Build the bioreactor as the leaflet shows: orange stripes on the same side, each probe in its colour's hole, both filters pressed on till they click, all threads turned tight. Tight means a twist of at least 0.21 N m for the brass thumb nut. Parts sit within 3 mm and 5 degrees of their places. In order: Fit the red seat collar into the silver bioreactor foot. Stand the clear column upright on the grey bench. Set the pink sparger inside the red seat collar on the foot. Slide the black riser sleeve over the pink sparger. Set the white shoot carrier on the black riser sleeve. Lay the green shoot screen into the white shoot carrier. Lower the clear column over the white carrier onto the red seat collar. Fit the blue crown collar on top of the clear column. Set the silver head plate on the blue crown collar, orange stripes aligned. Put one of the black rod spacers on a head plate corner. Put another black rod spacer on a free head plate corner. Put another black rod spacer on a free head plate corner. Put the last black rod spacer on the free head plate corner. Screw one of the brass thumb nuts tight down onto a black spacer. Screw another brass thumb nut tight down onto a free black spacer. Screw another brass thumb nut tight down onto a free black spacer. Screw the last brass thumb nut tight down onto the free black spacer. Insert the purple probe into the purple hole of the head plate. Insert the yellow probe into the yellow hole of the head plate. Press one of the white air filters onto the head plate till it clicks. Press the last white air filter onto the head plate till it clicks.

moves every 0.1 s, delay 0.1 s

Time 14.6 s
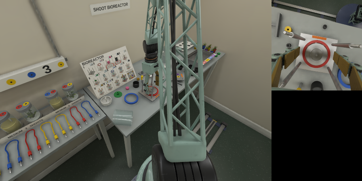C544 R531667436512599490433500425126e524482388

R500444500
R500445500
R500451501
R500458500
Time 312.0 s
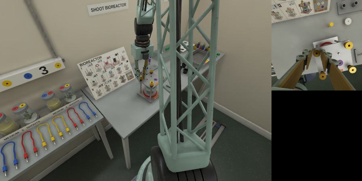C544 R507637432500600500589500546033e518461358

R500500500500460500500
R500500500500460500500
R500500500500460500500
R500500500500460500500
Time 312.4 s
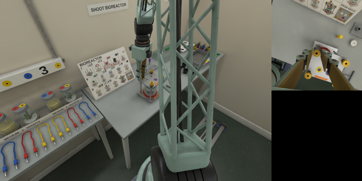C544 R507637432500600500547500588033e518461358

R500500500500460500500
R500500500500460500500
R500500500499460500500
R500500500499460500500
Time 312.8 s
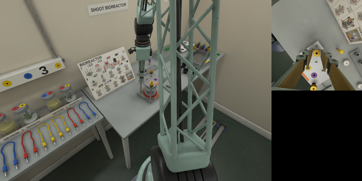C544 R507637432500600501488499599033e518460358

R500500500500460500500
R500500500500460500500
R500500500500460500500
R500500500500460500500
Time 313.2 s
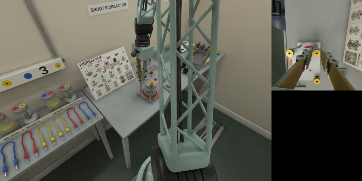C544 R507637432500600500433500575033e518461358

R500500499500460500500
R500500500500460500500
R500500501500460500500
R500500500500460500500
